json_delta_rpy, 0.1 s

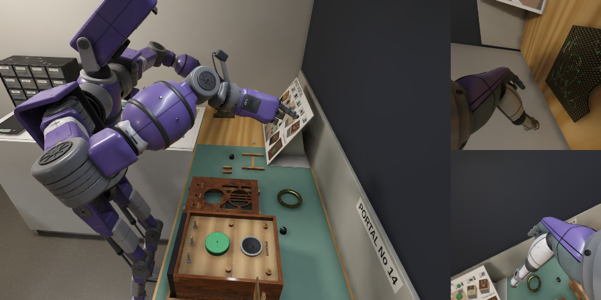R 567 -153 1332, 42 73 -55, 86 -50 0, 72, tips 15 -12 123, 15 106 124, 6 44 74, -10 40 66. L 386 737 986, -3 69 -72, -100 -5 0, 55, tips 15 1 124, 15 -94 125, 6 -44 74, -10 -40 66. Base. Camera 476 -774 1641, -4 81 -58, 100 7 2

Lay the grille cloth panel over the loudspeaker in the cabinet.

{"left": {"position": {"x": 0.0, "y": 0.0, "z": -13.0}}}
